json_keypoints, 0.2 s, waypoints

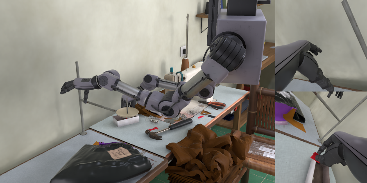R 577 -251 87, 28 11 -95, 74 61 29, 0, tips 20 42 124, 21 57 126, 5 40 64, -11 37 59, -27 36 55. L 744 21 291, 54 -5 -84, -83 -17 -53, 96, tips 15 12 123, 26 -105 124, 5 -106 125, -16 -106 122, -40 -102 103. Base. Camera 37 1404 901, 25 -90 -37, -97 -26 -3
{"right": {"points": [543.1, -264.6, 201.4, 569.9, -257.0, 84.3, 584.6, -244.8, 90.2], "thumb": [19.9, 41.8, 123.5], "index": [21.3, 56.8, 125.6], "middle": [5.0, 40.4, 64.1], "ring": [-11.2, 37.3, 59.1], "little": [-26.8, 35.8, 54.8]}, "left": {"points": [678.8, 26.6, 391.9, 696.0, 11.1, 260.6, 792.4, 30.3, 322.2], "thumb": [15.0, 12.0, 123.1], "index": [25.9, -105.4, 124.4], "middle": [5.0, -106.2, 125.3], "ring": [-16.1, -106.3, 121.7], "little": [-39.7, -102.0, 103.2]}, "base": [0.0, 0.0, 0.000]}

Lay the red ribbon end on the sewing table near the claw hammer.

{"right": {"points": [511.8, -245.0, 185.0, 551.4, -227.9, 72.6, 565.9, -217.1, 81.1], "thumb": [20.3, 45.0, 122.6], "index": [20.8, 53.5, 124.6], "middle": [5.0, 40.3, 64.4], "ring": [-10.8, 37.3, 59.0], "little": [-27.1, 35.8, 54.8]}, "left": {"points": [678.2, 27.0, 391.7, 694.5, 11.2, 260.3, 791.3, 30.5, 321.2]}, "base": [0.3, -0.8, 0.001]}
